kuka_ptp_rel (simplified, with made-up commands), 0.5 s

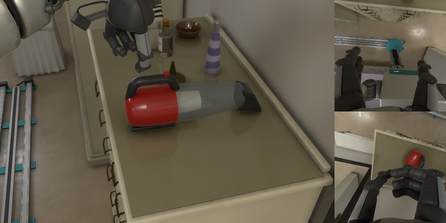R joints 129 19 -119 59 -55 92 105, 636 -141 307, 12 1 -99, -31 95 -3, 0, tips 0 0 145, 23 11 108, 0 12 108, -23 11 108. L joints 153 32 -116 95 -39 99 -35, 384 144 392, 0 0 -100, 0 -100 0, 126, tips 0 76 145, 23 -74 147, 0 -74 147, -23 -74 147. Torso joints 878. Camera 532 -718 680, 20 74 -64, 97 -26 1

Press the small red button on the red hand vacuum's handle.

R: PTP_REL {A1 -7.91, A2 -11.06, A3 3.34, A4 -9.94, A5 -3.85, A6 -9.11, A7 -16.21}
L: PTP_REL {A1 -0.04, A2 0.12, A3 -0.04, A4 0.00, A5 -0.06, A6 0.02, A7 -0.09}
